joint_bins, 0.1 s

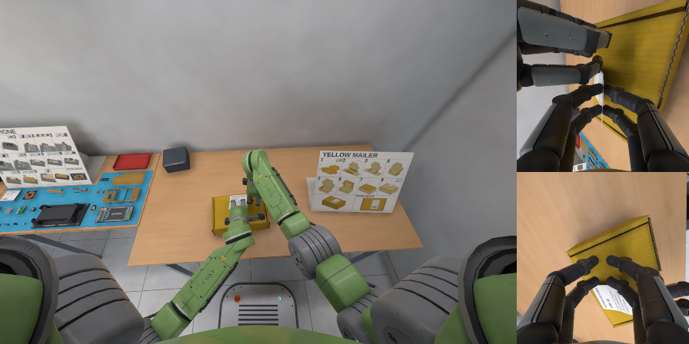R joints -27 -5 61 38 142 116 3, 486 7 117, 0 0 -100, -97 25 0, 10, tips 18 -13 147, 18 13 147, -18 12 147, -18 -13 147. L joints -39 -41 40 96 -13 -77 74, 436 78 132, 70 9 -70, -70 -9 -71, 0, tips 18 6 145, 18 -6 146, -18 -7 146, -18 5 146. Torso joints 807. Base. Head 0 55. Camera 104 0 863, 57 0 -82, 0 -100 0

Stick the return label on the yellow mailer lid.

124 135 121 128 127 129 149 17 128 128 128 128 128 128 128 128 128 128 128 128 126 126 129 124 125 131 132 0 128 128 128 128 128 128 128 128 128 128 128 128 128 128 128 128 128 128
